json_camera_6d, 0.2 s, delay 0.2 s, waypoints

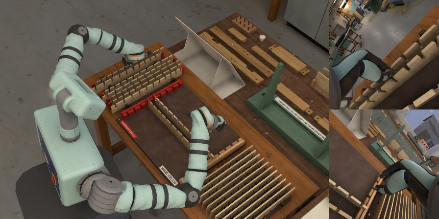R 210 88 1758, 0 62 79, 80 -47 37, 20, tips 12 23 105, 18 56 105, 3 56 105. L -181 -224 2150, 0 62 78, 60 62 -50, 2, tips 13 -31 104, 18 -46 106, 3 -47 105. Base. Camera 1585, 0 -62 -78
{"right": {"position": [0.210, 0.088, 1.758], "rotation": [-0.596, -0.629, 0.499, 0.803, -0.470, 0.366], "gripper": 0.020, "thumb": [0.012, 0.023, 0.105], "index": [0.018, 0.056, 0.105], "middle": [0.003, 0.056, 0.105]}, "left": {"position": [-0.181, -0.224, 2.150], "rotation": [0.798, -0.474, 0.371, 0.602, 0.624, -0.498], "gripper": 0.002, "thumb": [0.013, -0.031, 0.104], "index": [0.018, -0.046, 0.106], "middle": [0.003, -0.047, 0.105]}, "base": [0.000, 0.000, 0.000]}

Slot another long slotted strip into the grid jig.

{"right": {"position": [0.209, 0.088, 1.757], "rotation": [-0.595, -0.625, 0.506, 0.804, -0.475, 0.359], "gripper": 0.020, "thumb": [0.012, 0.023, 0.105], "index": [0.017, 0.056, 0.105], "middle": [0.003, 0.056, 0.105]}, "left": {"position": [-0.181, -0.225, 2.147], "rotation": [0.799, -0.474, 0.371, 0.602, 0.624, -0.498], "gripper": 0.000, "thumb": [0.014, -0.042, 0.100], "index": [0.017, -0.038, 0.103], "middle": [0.003, -0.044, 0.104]}, "base": [0.000, 0.000, 0.001]}
